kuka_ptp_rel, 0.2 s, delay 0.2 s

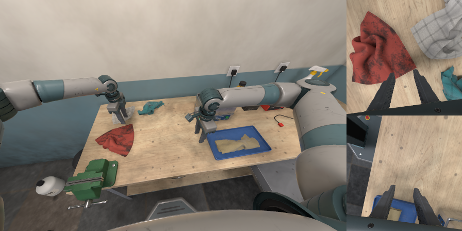R joints 81 46 -92 133 79 -88 -10, 442 -196 1043, 1 -1 -100, 99 13 0, 46. L joints 91 37 -108 91 -90 73 -44, 651 233 1010, 0 0 -100, 99 -14 0, 46. Torso joints 858. Base. Head -8 48. Camera 135 -11 1581, 66 -9 -75, -14 -99 0

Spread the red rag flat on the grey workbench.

R: PTP_REL {A1 0.40, A2 -6.69, A3 -0.91, A4 -3.25, A5 0.15, A6 -0.04, A7 2.23}
L: PTP_REL {A1 -0.34, A2 -0.06, A3 0.10, A4 -0.57, A5 0.11, A6 -0.27, A7 -2.05}
